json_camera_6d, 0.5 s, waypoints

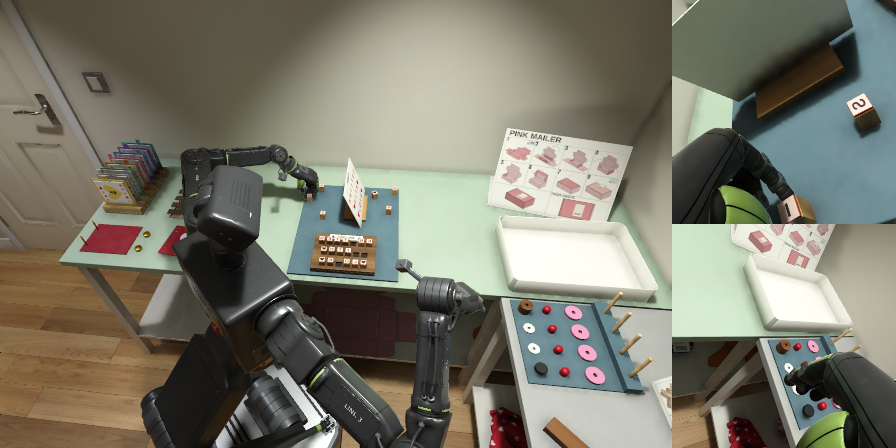R 261 210 925, 2 70 72, 78 -46 42, 96, tips 15 -12 123, 21 106 124, 4 106 125, -13 107 122, -28 104 102. L -106 -116 1600, 2 70 72, -100 7 -4, 7, tips 15 -31 125, 16 -62 126, 6 -44 74, -10 -40 66, -21 -39 60. Base. Camera 1107, -2 -70 -72
{"right": {"position": [0.261, 0.210, 0.925], "rotation": [-0.624, -0.552, 0.553, 0.781, -0.459, 0.423], "gripper": 0.096, "thumb": [0.015, -0.012, 0.123], "index": [0.021, 0.106, 0.124], "middle": [0.004, 0.106, 0.125], "ring": [-0.013, 0.107, 0.122], "little": [-0.028, 0.104, 0.102]}, "left": {"position": [-0.106, -0.116, 1.600], "rotation": [0.077, 0.714, -0.696, -0.997, 0.070, -0.038], "gripper": 0.007, "thumb": [0.015, -0.031, 0.125], "index": [0.016, -0.062, 0.126], "middle": [0.006, -0.044, 0.074], "ring": [-0.010, -0.040, 0.066], "little": [-0.021, -0.039, 0.060]}, "base": [0.000, 0.000, 0.000]}

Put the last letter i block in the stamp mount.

{"right": {"position": [0.261, 0.210, 0.925], "rotation": [-0.624, -0.553, 0.552, 0.781, -0.459, 0.423], "gripper": 0.096, "thumb": [0.015, -0.012, 0.123], "index": [0.021, 0.106, 0.124], "middle": [0.004, 0.106, 0.125], "ring": [-0.013, 0.107, 0.122], "little": [-0.028, 0.104, 0.102]}, "left": {"position": [-0.106, -0.129, 1.588], "rotation": [0.077, 0.714, -0.696, -0.997, 0.070, -0.038], "gripper": 0.000, "thumb": [0.016, -0.046, 0.120], "index": [0.018, -0.048, 0.121], "middle": [0.006, -0.044, 0.069], "ring": [-0.010, -0.040, 0.060], "little": [-0.020, -0.039, 0.054]}, "base": [0.000, 0.000, 0.000]}
